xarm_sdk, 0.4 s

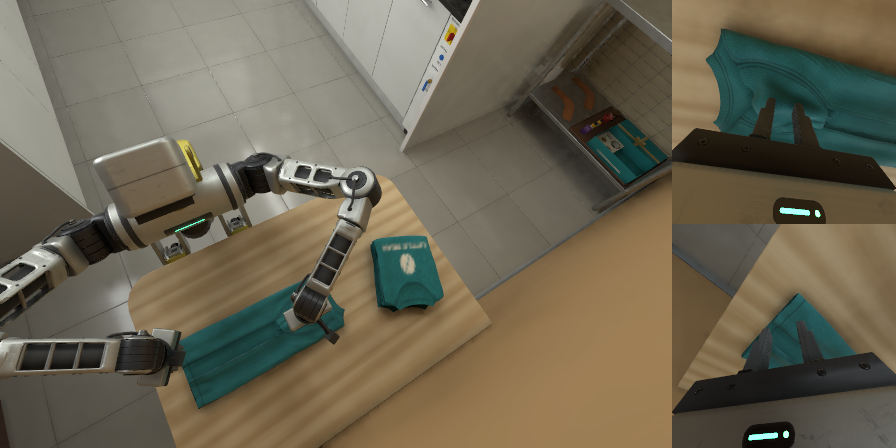R 371 -161 872, -1 1 -100, -82 57 1, 35. L 436 163 843, 0 0 -100, 0 -100 0, 25. Base. Camera 534 68 1768, -30 30 -91, 49 86 12
right.set_servo_cartesian([370.8, -160.7, 871.7, 179.5, 0.3, -124.8])
right.set_gripper_position(274)
left.set_servo_cartesian([436.2, 162.6, 843.2, -179.9, 0.1, 0.0])
left.set_gripper_position(193)
base.move(0.0, 0.0, 0.0)

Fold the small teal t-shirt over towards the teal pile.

right.set_servo_cartesian([370.6, -160.8, 871.4, 179.5, 0.2, -124.8])
left.set_servo_cartesian([436.2, 162.4, 833.6, -180.0, 0.1, 0.4])
base.move(-0.1, 0.0, 0.0)
